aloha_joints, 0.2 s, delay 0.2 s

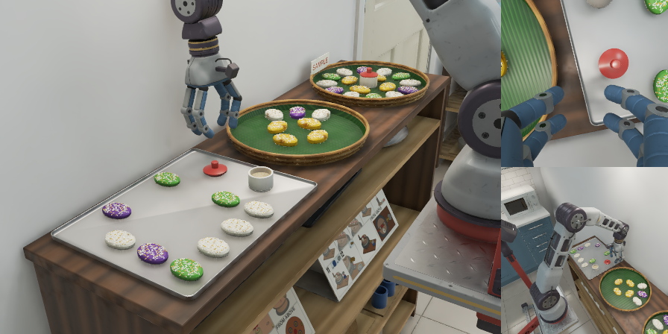R joints -6 31 99 2 56 -73, 811 64 80, -12 2 -99, 21 98 0, 45, tips 18 -30 147, 18 30 147, -18 30 147, -18 -30 146. Torso joints 418. Camera 139 914 544, 50 -73 -46, -83 -56 -3
[-0.104, 0.538, 1.734, 0.038, 0.983, -1.281, 0.35, 0.018, -0.030, 0.147, 0.018, 0.030, 0.147, -0.018, 0.030, 0.147, -0.018, -0.030, 0.146, 0.418]

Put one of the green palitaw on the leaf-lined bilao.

[-0.278, 0.581, 1.672, 0.040, 0.985, -1.236, 0.36, 0.018, -0.030, 0.147, 0.018, 0.031, 0.147, -0.018, 0.031, 0.147, -0.018, -0.031, 0.147, 0.418]
